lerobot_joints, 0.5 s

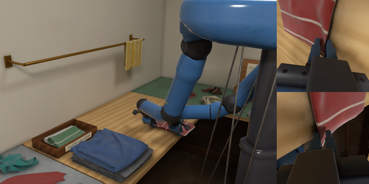R joints -51 26 52 -36 -86 16, 478 65 21, 39 -46 -80, 52 -61 60, 15. L joints 9 18 65 34 -65 -158, 615 184 21, 39 -46 -80, -52 61 -60, 15. Torso joints 751. Base. Camera -811 684 769, 91 -25 -33, -26 -97 2
{"right_j1.pos": -50.9, "right_j2.pos": 25.7, "right_j3.pos": 51.8, "right_j4.pos": -36.3, "right_j5.pos": -86.2, "right_j6.pos": 15.5, "right_grip.pos": 16, "left_j1.pos": 8.8, "left_j2.pos": 17.5, "left_j3.pos": 64.6, "left_j4.pos": 34.2, "left_j5.pos": -65.2, "left_j6.pos": -158.2, "left_grip.pos": 16, "t1.pos": 751.2, "forward.pos": 0.0, "left.pos": 0.0, "turn_left.pos": 0.0}

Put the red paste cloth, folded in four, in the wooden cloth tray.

{"right_j1.pos": -52.9, "right_j2.pos": 22.1, "right_j3.pos": 64.4, "right_j4.pos": -35.9, "right_j5.pos": -92.1, "right_j6.pos": 8.8, "right_grip.pos": 16, "left_j1.pos": 10.6, "left_j2.pos": 12.1, "left_j3.pos": 79.0, "left_j4.pos": 30.9, "left_j5.pos": -71.5, "left_j6.pos": -150.6, "left_grip.pos": 16, "t1.pos": 751.2, "forward.pos": -0.1, "left.pos": 0.0, "turn_left.pos": 0.0}
